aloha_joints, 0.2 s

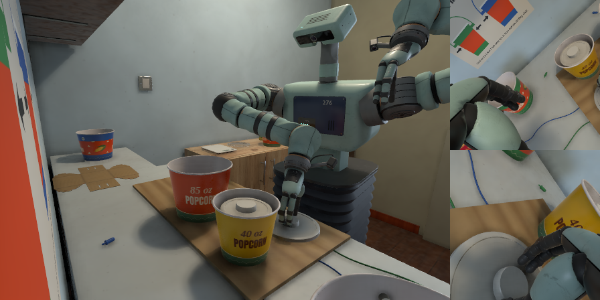R joints 94 16 -87 95 74 -92 124, 451 118 35, 0 0 -100, 98 20 0, 42, tips 13 12 104, 18 67 106, 4 67 105. L joints 117 105 -68 140 131 -100 95, 351 257 320, 0 0 -100, -100 0 0, 81, tips 13 10 103, 18 -89 104, 3 -90 105. Torso joints 241. Camera 951 387 327, -69 -69 -23, -71 71 1
[2.041, 1.833, -1.184, 2.441, 2.279, -1.748, 1.653, 1.00, 0.013, 0.010, 0.103, 0.018, -0.089, 0.104, 0.003, -0.090, 0.105, 1.638, 0.275, -1.524, 1.656, 1.290, -1.612, 2.162, 0.53, 0.013, 0.012, 0.104, 0.018, 0.067, 0.106, 0.004, 0.067, 0.105, 0.241]

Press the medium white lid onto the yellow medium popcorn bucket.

[2.041, 1.833, -1.184, 2.441, 2.279, -1.748, 1.653, 1.00, 0.013, 0.010, 0.103, 0.018, -0.089, 0.104, 0.003, -0.090, 0.105, 1.628, 0.270, -1.530, 1.650, 1.277, -1.606, 2.162, 0.53, 0.013, 0.012, 0.104, 0.018, 0.067, 0.106, 0.004, 0.067, 0.105, 0.241]
